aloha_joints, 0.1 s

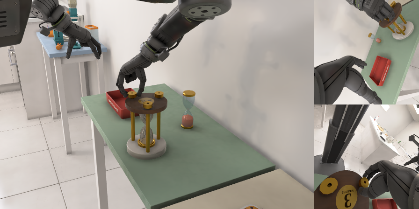R joints 81 27 -112 88 124 -57 -91, 421 -47 176, 0 -1 -100, -68 73 -1, 25, tips 13 21 104, 20 58 105, 6 57 106, -8 36 47, -18 35 43. L joints 63 69 -91 133 27 -54 37, 432 211 229, 20 24 -95, -77 64 0, 81, tips 13 11 103, 20 -89 104, 5 -89 105, -8 -34 56, -18 -32 50. Torso joints 930. Base. Camera -127 -685 533, 65 63 -42, 70 -71 1
[1.091, 1.210, -1.589, 2.318, 0.469, -0.948, 0.638, 1.00, 0.013, 0.011, 0.103, 0.020, -0.089, 0.104, 0.005, -0.089, 0.105, -0.008, -0.034, 0.056, -0.018, -0.032, 0.050, 1.421, 0.480, -1.959, 1.528, 2.167, -1.000, -1.585, 0.30, 0.013, 0.021, 0.104, 0.020, 0.058, 0.105, 0.006, 0.057, 0.106, -0.008, 0.036, 0.047, -0.018, 0.035, 0.043, 0.930, 0.000, 0.000, 0.000]

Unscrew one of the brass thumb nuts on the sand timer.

[1.091, 1.211, -1.589, 2.318, 0.468, -0.948, 0.638, 1.00, 0.013, 0.010, 0.103, 0.019, -0.089, 0.104, 0.005, -0.089, 0.105, -0.008, -0.034, 0.055, -0.017, -0.032, 0.050, 1.506, 0.600, -2.097, 1.753, 2.042, -0.560, -1.037, 0.41, 0.013, 0.016, 0.104, 0.020, 0.063, 0.105, 0.006, 0.063, 0.106, -0.008, 0.036, 0.048, -0.018, 0.035, 0.044, 0.930, 0.000, 0.000, 0.000]
